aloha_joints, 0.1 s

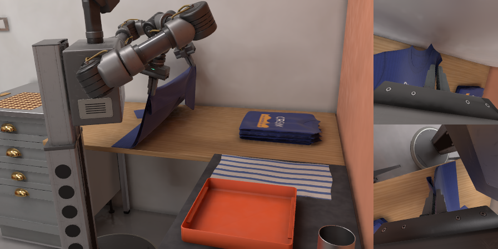R joints 115 0 -81 129 -64 26 167, 249 38 257, -21 16 -97, -88 41 25, 5. L joints 135 76 -118 103 -84 -7 2, 497 594 258, 43 18 -89, 86 -40 33, 6. Torso joints 699. Base. Camera 222 -1460 628, 11 94 -33, 99 -12 -4
[2.354, 1.334, -2.065, 1.800, -1.468, -0.125, 0.038, 0.05, 2.006, -0.004, -1.408, 2.260, -1.110, 0.457, 2.906, 0.05, 0.699, 0.000, 0.000, 0.000]

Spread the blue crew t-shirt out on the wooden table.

[2.361, 1.331, -2.057, 1.793, -1.476, -0.116, 0.034, 0.06, 2.009, 0.006, -1.399, 2.253, -1.108, 0.472, 2.900, 0.06, 0.699, 0.000, 0.000, 0.000]
